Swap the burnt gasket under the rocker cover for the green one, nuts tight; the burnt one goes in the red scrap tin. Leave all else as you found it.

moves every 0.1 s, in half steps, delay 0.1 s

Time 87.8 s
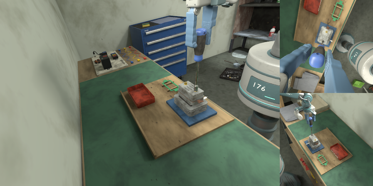C535 R548542365500600500597500524043e631440391

R503498480500610500500
R499498482500612500500
R495498483500612500500
R491498484500612500500
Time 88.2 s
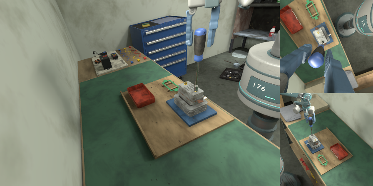C535 R548542361500600500583500444043e629440389

R490498486500612500500
R486498489501612502500
R484498494501612502500
R482496497501612502500
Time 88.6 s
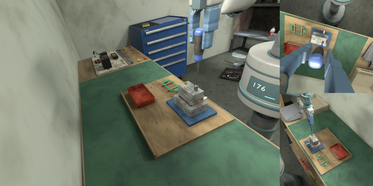C535 R545542358500600501514501401043e626441388

R482498501500610500500
R483498507498610501500
R486498510501612502500
R489498514501612502500
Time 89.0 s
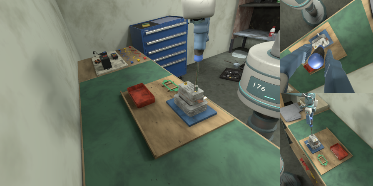C535 R540542358501600500437500423043e623443388

R490498516501612502500
R494496516501612502500
R505496517500610500500
R508498514500586500500
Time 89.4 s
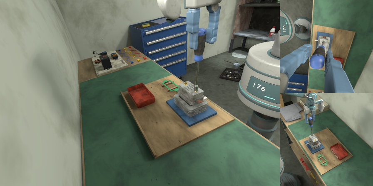C535 R538542361500600500400500495043e623443389

R506498507500542500500
hold
hold
hold
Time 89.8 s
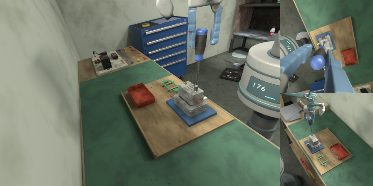C535 R539542363500600499403501524043e623442389

R504498501501500502474
hold
hold
hold
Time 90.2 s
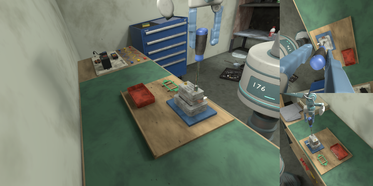C535 R539542363500600500403500524037e623442389

hold
hold
R503498497500474500500
R503498491500430500500
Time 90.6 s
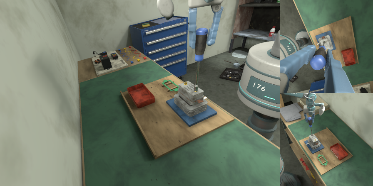C535 R539542363500600500401500517033e623442389

R507496488500400500500
R509496487500390500500
R511496488499390498500
R514496490499390498500
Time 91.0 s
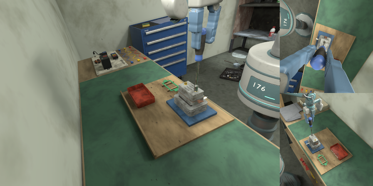C535 R541542360500600501418500442033e624442388

R517496493498388499500
R518496497498388499500
R516496499498388499500
R515496500499388498500
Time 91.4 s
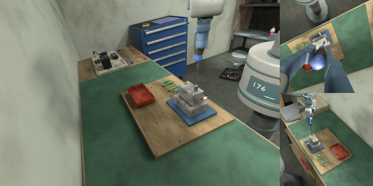C535 R544542359500600501488501401033e626441388

R516496504499390498500
R516496506498390499500
R513496509498388499500
R512496511498388499500
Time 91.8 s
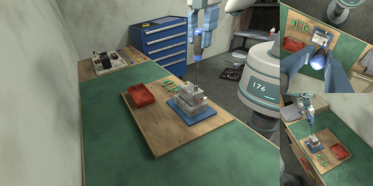C535 R546542361499600501565501424033e629440389

R510496512498388499500
R508496514498388499500
R504496513499388498500
R500496515499390498500
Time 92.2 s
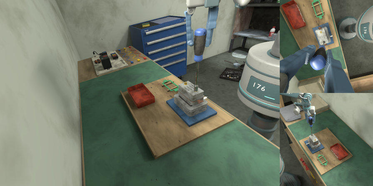C535 R547542364499600500600501498033e630440391

R498496513501390498500
R495496512501388498500
R493498511502388499500
R492498509500388500500
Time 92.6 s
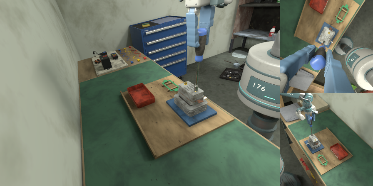C535 R545542366500600499569500572033e629440391

R489498505500388500500
R488498502502388499500
R489498499500414500500
R498498499501458502500
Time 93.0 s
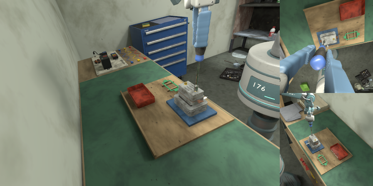C535 R542542366501600500500500600033e626441391

hold
hold
hold
R501498502500500500510
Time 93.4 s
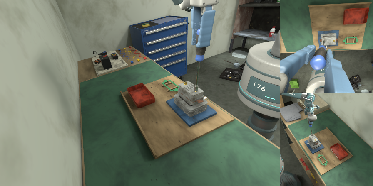C535 R542542366500600500495500600033e626441391

hold
hold
hold
R507496502500524500500
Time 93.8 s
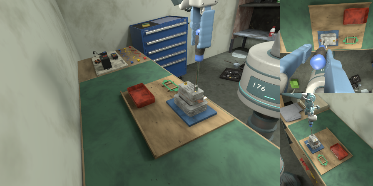C535 R542542367500600500495500600043e626441391

R514496506500570500500
R521498506501602502500
R523498499501612502500
R521498492500614500500
